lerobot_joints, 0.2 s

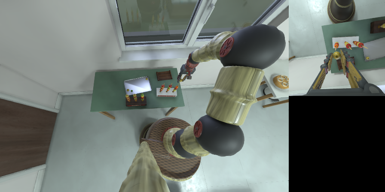R joints 4 10 38 97 0 34 -13, 541 -31 294, 1 0 -100, -15 99 0, 28. Torso joints 378. Base. Camera 33 201 1083, 35 6 -93, 18 -98 0
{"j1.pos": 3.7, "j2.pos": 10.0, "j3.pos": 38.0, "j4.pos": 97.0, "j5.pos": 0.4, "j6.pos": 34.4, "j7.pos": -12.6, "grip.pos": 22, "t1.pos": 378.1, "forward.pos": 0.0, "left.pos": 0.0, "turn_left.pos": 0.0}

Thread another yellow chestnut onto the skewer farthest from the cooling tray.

{"j1.pos": 4.0, "j2.pos": 10.0, "j3.pos": 38.2, "j4.pos": 97.2, "j5.pos": 0.5, "j6.pos": 34.0, "j7.pos": -13.0, "grip.pos": 18, "t1.pos": 378.1, "forward.pos": 0.0, "left.pos": 0.0, "turn_left.pos": 0.0}
